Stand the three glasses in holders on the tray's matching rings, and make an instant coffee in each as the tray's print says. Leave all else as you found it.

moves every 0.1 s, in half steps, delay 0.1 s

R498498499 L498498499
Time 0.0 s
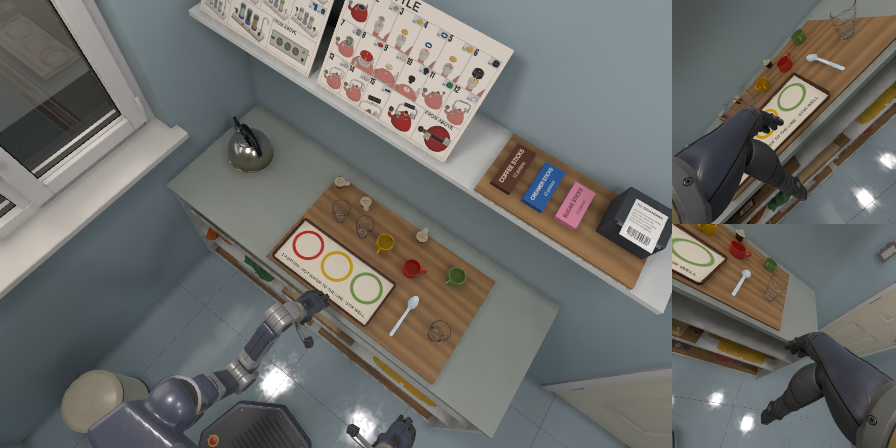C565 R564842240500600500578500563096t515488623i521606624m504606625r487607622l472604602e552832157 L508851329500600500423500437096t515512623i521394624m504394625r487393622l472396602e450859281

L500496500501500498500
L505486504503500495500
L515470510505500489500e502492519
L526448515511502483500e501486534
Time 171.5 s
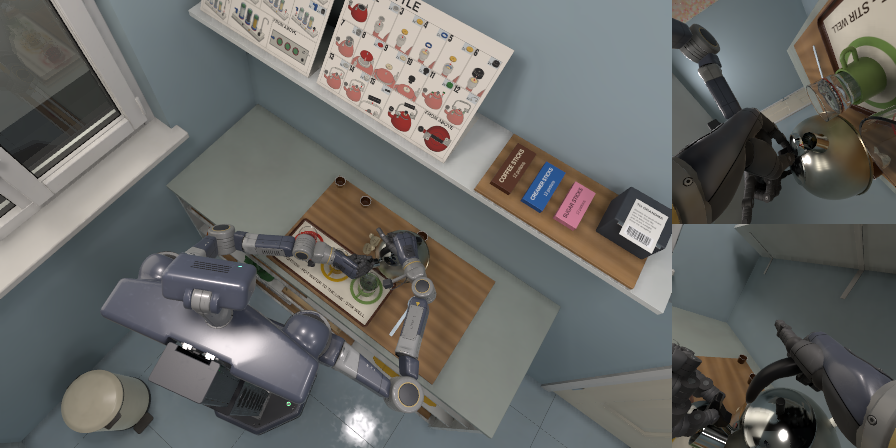C565 R569827389475577558489438577000t566595579i522540567m505540559r488540554l471545558e569806265 L554838372589521540460498592000t516465623i517445624m506455562r490458556l478459551e425843391

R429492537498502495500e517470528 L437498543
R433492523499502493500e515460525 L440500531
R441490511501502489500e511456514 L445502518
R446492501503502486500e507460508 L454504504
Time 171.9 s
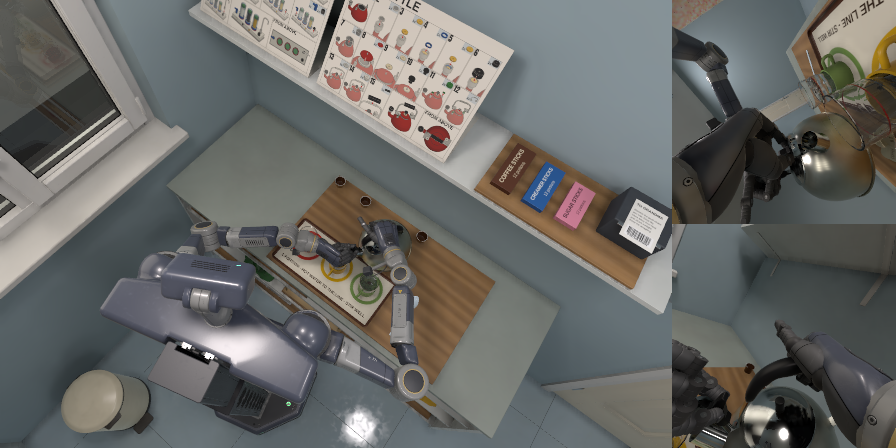C565 R555827398476577559488438577000t566595579i522540567m505540559r488540554l471545558e572802271 L541839382589521540460498591000t515465623i517444624m506455562r490458556l478459551e411844393

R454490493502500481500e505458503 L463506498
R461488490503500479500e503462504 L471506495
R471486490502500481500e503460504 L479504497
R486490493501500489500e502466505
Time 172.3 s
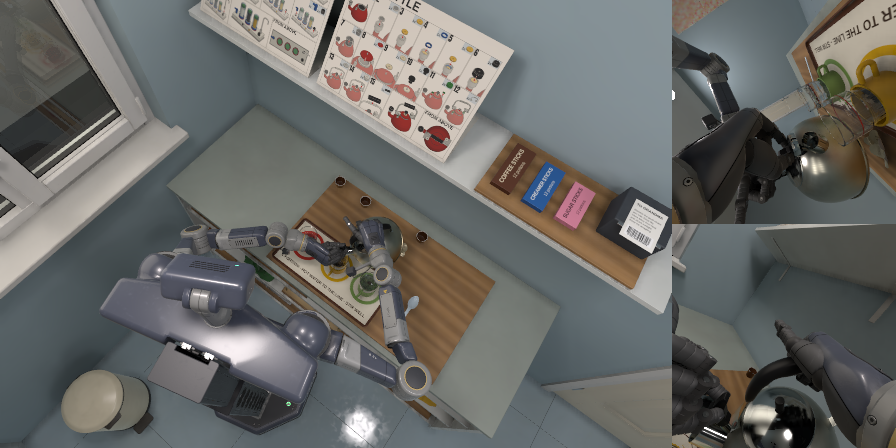C565 R545827398484577562481436575000t566595579i522540566m505540559r488540554l471545558e573798271 L533840382589521540460498591000t515465623i517444624m506455562r490458556l478459551e404847391

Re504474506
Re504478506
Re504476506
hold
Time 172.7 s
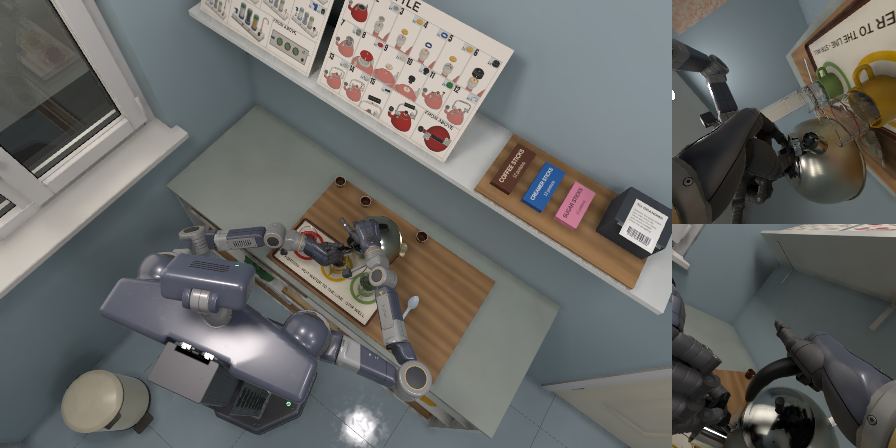C565 R544827398487577563479436574000t566595579i522540566m505540559r488540554l471545558e573797271 L532840382589521540460498591000t515465623i517444624m506455562r490458556l478459551e403848390

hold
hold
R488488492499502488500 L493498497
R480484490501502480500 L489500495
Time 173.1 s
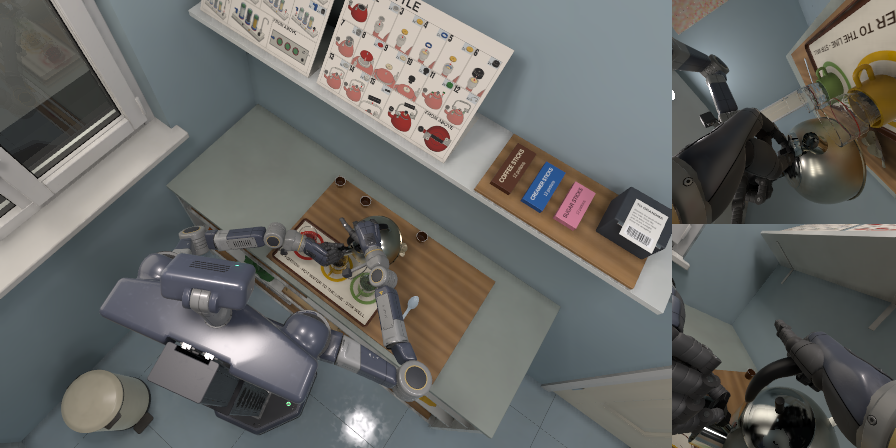C565 R544827398487577563479436574000t566595579i522540566m505540559r488540554l471545558e573797271 L532840382589521540460498591000t515465623i517444624m506455562r490458556l478459551e403848390

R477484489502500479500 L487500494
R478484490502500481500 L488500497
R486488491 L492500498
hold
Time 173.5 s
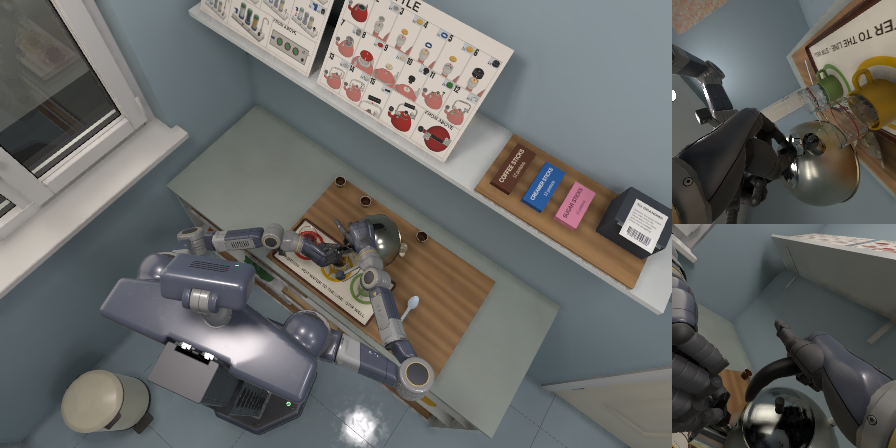C565 R540825397496575566471436571000t566595579i522540566m505540559r488540554l471545558e573788272 L530840382589521540460498591000t515465623i517444624m506455562r490458556l478459551e401848389

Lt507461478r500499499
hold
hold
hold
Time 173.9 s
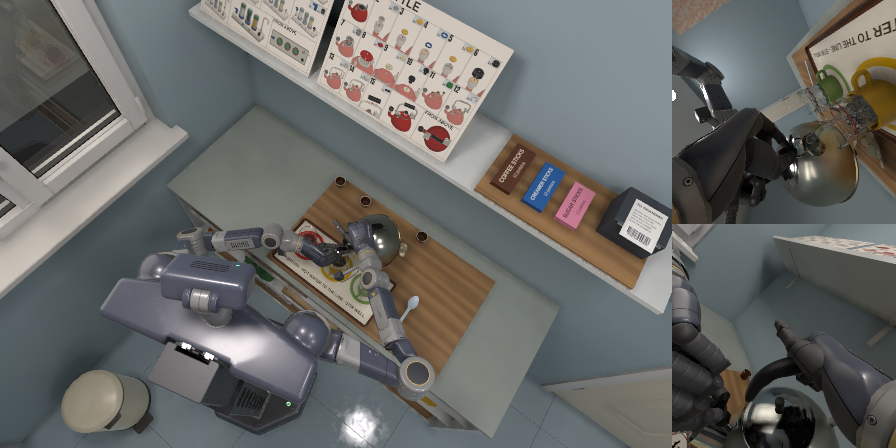C565 R540825397496575566471436571000t566595579i522540566m505540559r488540554l471545558e573787272 L530840382589521540460498591000t515465623i517444624m506455562r490457556l478459551e401848389

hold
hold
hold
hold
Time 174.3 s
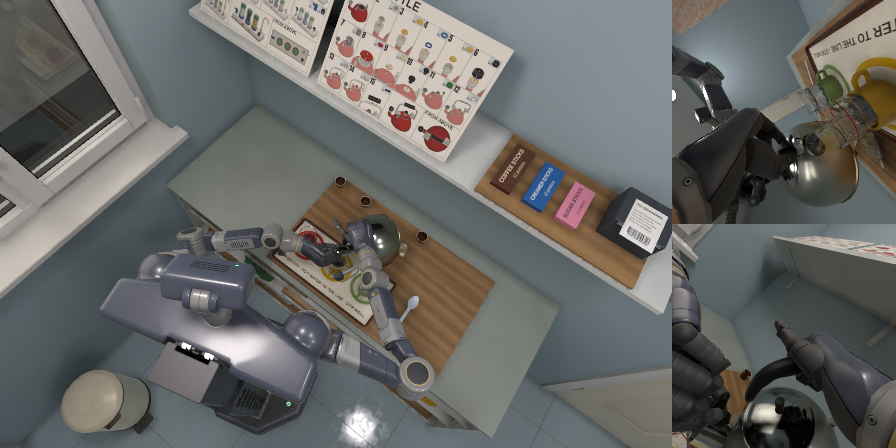C565 R540825397496575566471436571000t566595579i522540566m505540559r488540554l471545558e573787272 L530840382589521540460498591000t515465623i517444624m506455562r490457556l478459551e401848389

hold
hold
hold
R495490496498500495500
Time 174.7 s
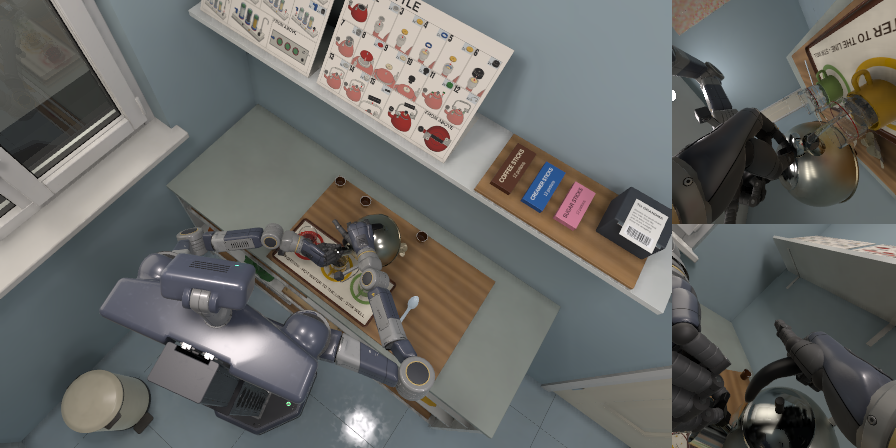C565 R540825397496575566471436571000t566595579i522540566m505540559r488540554l471545558e573787272 L530840382589521540460498591000t515465623i517444624m506455562r490457556l478459551e401848389

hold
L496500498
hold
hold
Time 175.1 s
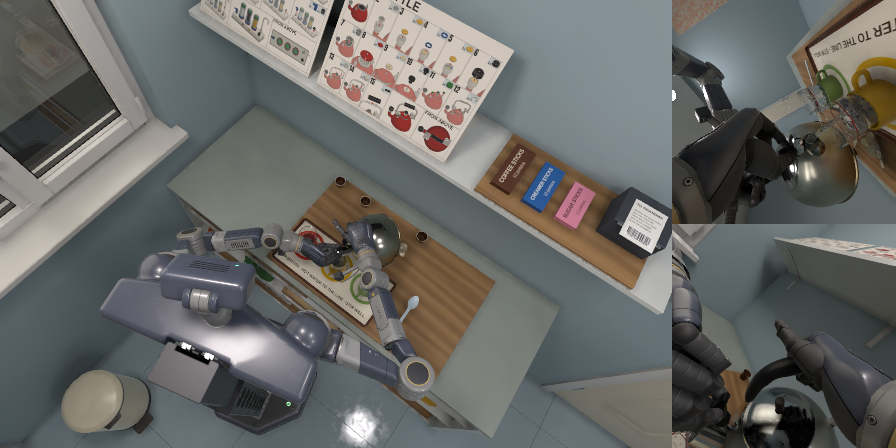C565 R540825397497575566470436571000t566595579i522540566m505540559r488540554l471545558e573788272 L530840382589521540460498591000t515465623i517444624m506455562r490457556l478459551e401848389

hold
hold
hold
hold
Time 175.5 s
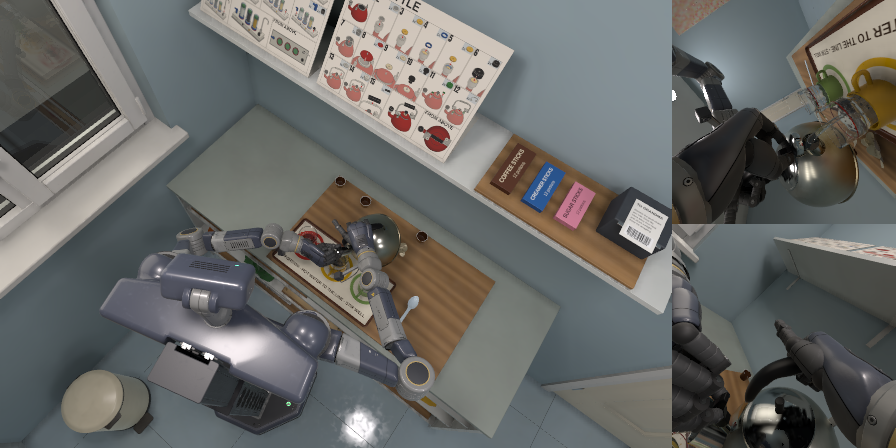C565 R539825397497575566470436571000t566595579i522540566m505540559r488540554l471545558e573788272 L530840382589521540460498591000t515465623i517444624m506455562r490457556l478459551e401849389

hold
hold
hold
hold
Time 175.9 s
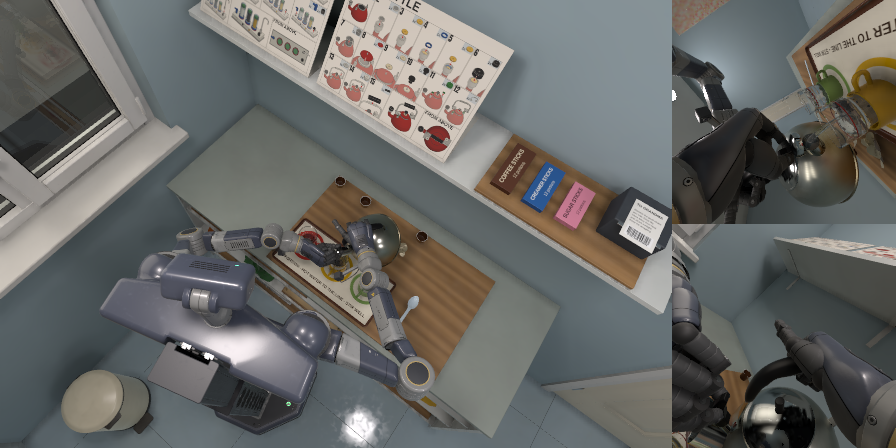C565 R539825397497575566470436571000t566595579i522540566m505540559r488540554l471545558e573788272 L530840382589521540460498591000t515465623i517444624m506455562r490457556l478459551e401849389

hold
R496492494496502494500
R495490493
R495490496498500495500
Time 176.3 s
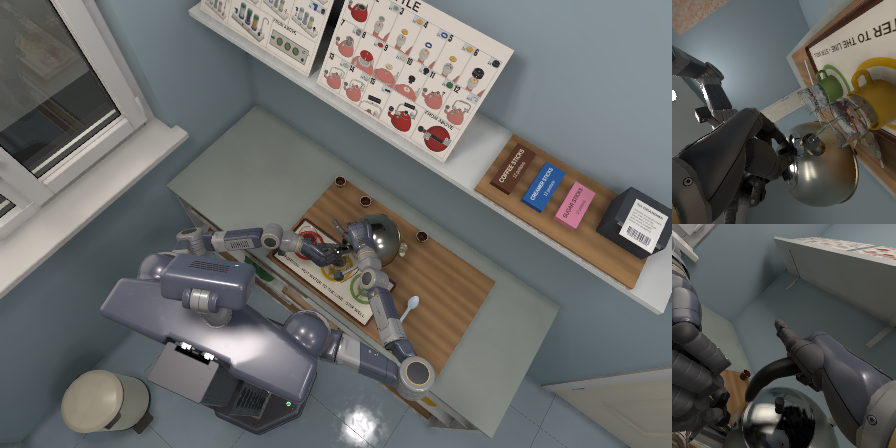C565 R540825396497575566470436571000t566595579i522540566m505540559r488540554l471545558e573786272 L530840382589521540460498591000t515465623i517444624m506455562r490457556l478459551e401849389

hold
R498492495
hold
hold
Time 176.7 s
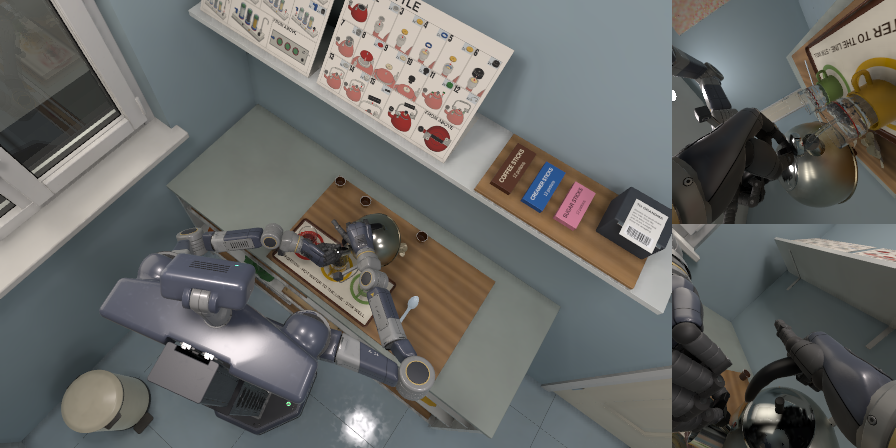C565 R539825396498575567470436571000t566595579i522540566m505540559r488540554l471545558e573787272 L529840382589521540460498591000t515465623i517444624m506455562r490457556l478459551e401849389

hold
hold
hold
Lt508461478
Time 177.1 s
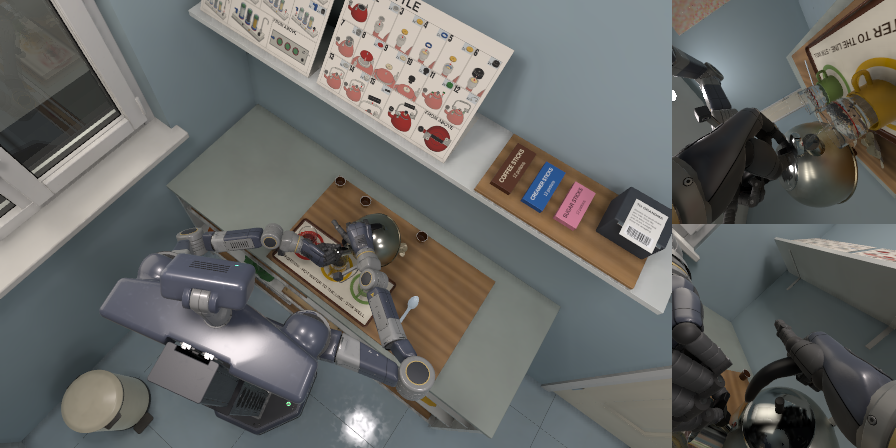C565 R539825396498575567470436571000t566595579i522540566m505540559r488540554l471545558e573787272 L529840382589521540460498591000t515465623i517444624m506455562r490457556l478459551e401849389

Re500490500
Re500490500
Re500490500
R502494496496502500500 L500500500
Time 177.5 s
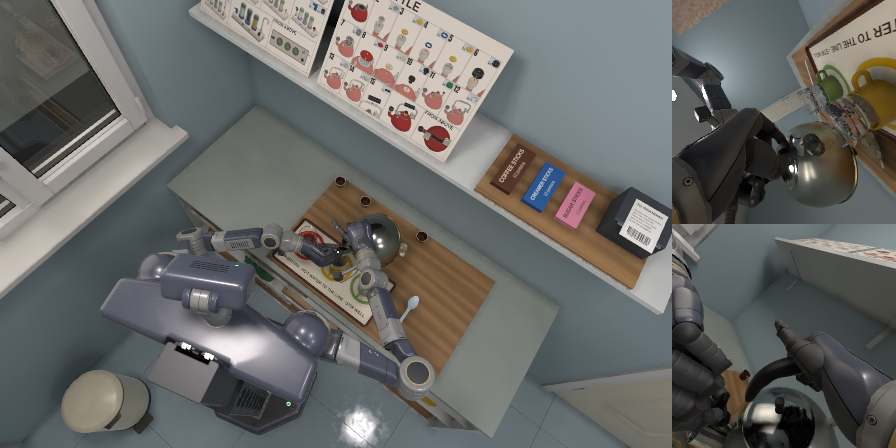C565 R539825396498575567470436571000t566595579i522540566m505540559r488540554l471545558e573787272 L529840382589521540460498591000t515465623i517444624m506455562r490457556l478459551e401849389

R513496502492502507500e501512503 L504500502
R522498506490500515500e503556495 L511498505
R531502510489502519500e503544504 L515498510
R528500516489502517500e506504519 L515498514
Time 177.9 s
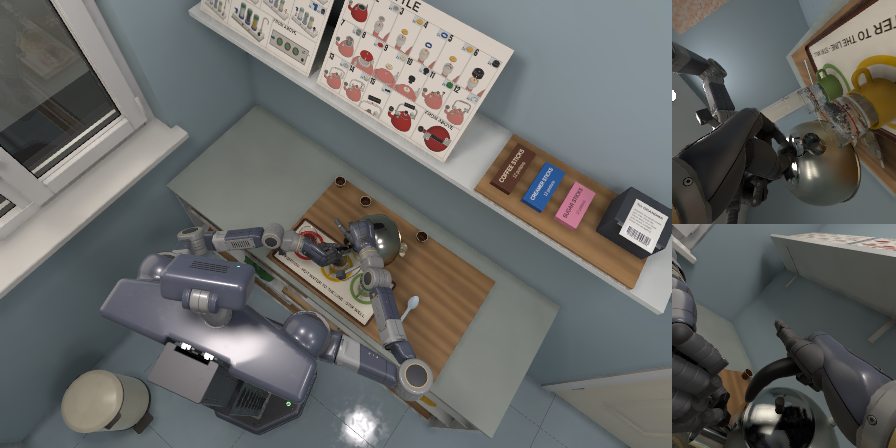C565 R542826398492576564475436573000t566595579i522540566m505540559r488540554l471545558e573796271 L531840382589521540460498591000t515465623i517444624m506455562r490457556l478459551e402848390

R520498523490500515500e512480530 L509496522
R503494530492498512500e516462541 L496492531500498500500
R478492541495496506500e519448556 L475492539500494500500
R455492547496496503500e517444570 L456494545500492500500
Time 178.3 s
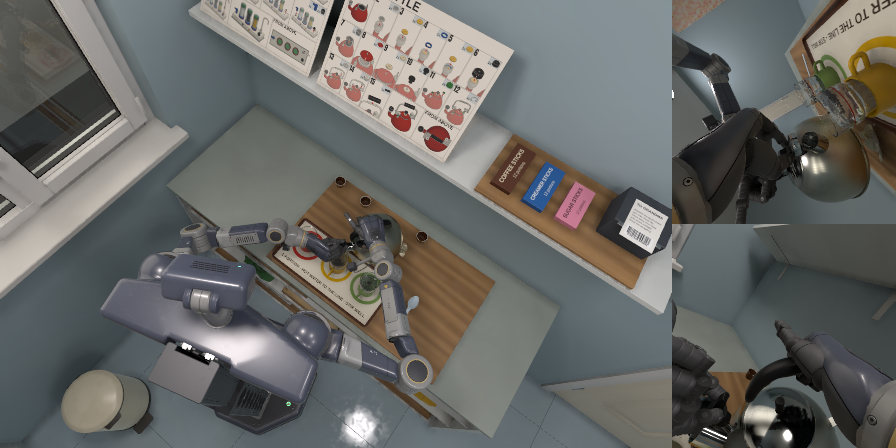C565 R546827403480577560483437576000t566595579i522540566m505540559r488540554l471545558e575798277 L533840387589521540459498591000t515465623i517444624m506455562r490457556l478459551e404846392

R436494549496494500500e513450582 L441498549501492498500
R426494551497492496500e507460590 L432498549501492498500
R424492547498492495500e503464586 L431498546500492500500
R426492538499494493500e497468579 L434500539500492500500
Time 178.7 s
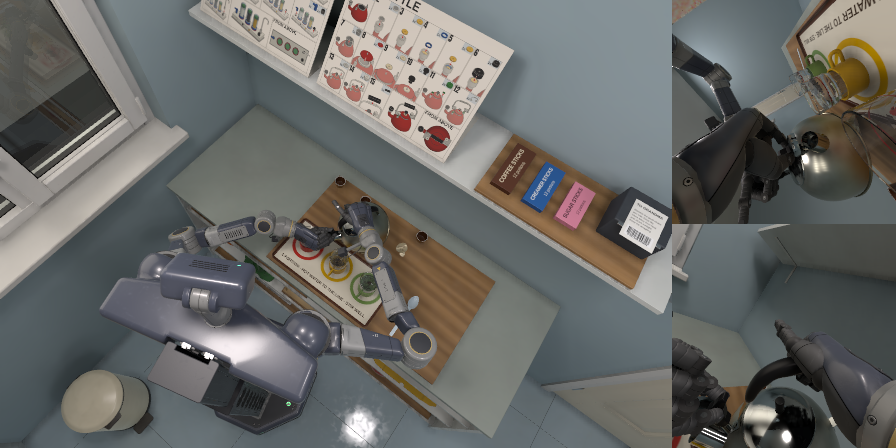C565 R534828415475577558481437575000t566595579i522540566m505540559r488540554l471545558e578792294 L521839398587521545454498589000t515465623i517444624m506455562r490457556l478459551e393848388

R431492524502496492500e494466568 L439500526e459510471
R498492495496500498500e500504500 L497498496500500500500e502500501
R528490483e503520475 Le518496513
Re501500489
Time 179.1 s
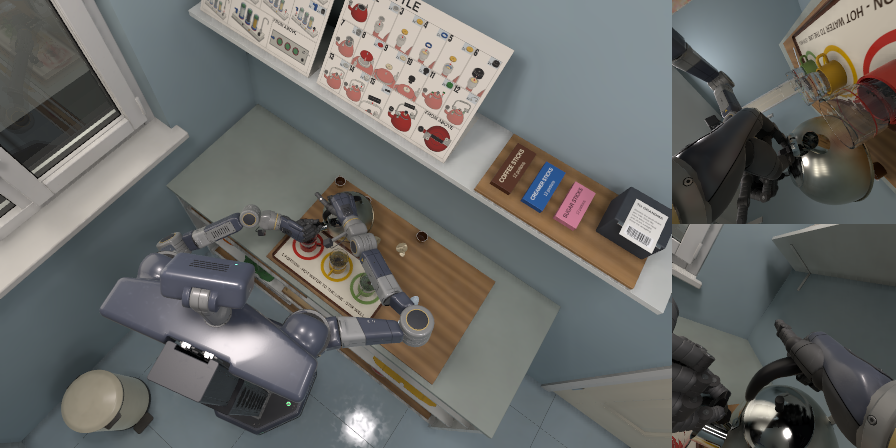C565 R524828421474578557477438575000t566595579i522541566m505540559r488540554l471545558e578791303 L512839405585520548451498587000t515465623i517445624m506455562r490457556l478459551e387850385

Re499480506 Le503498499
Re500492504 Le503502499
hold
hold
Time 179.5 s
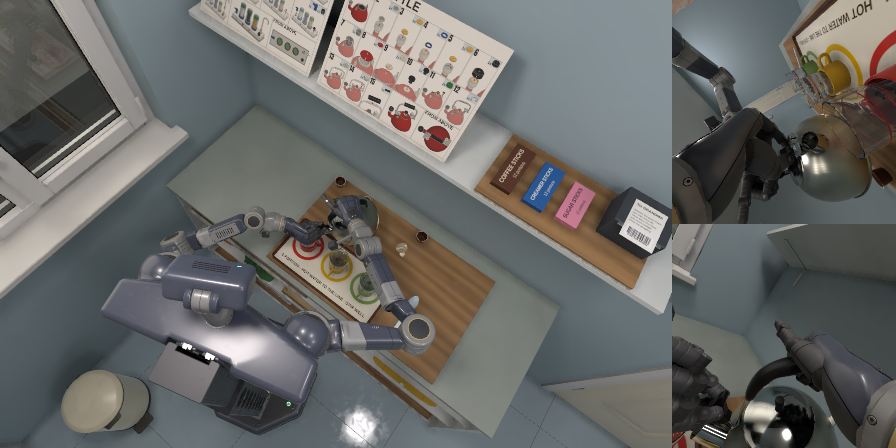C565 R526828420474578557478438575000t566595579i522541566m505540559r488540554l471545558e578793301 L514840403586521547452498588000t515465623i517444624m506455562r490457556l478459551e388850385

hold
hold
hold
hold
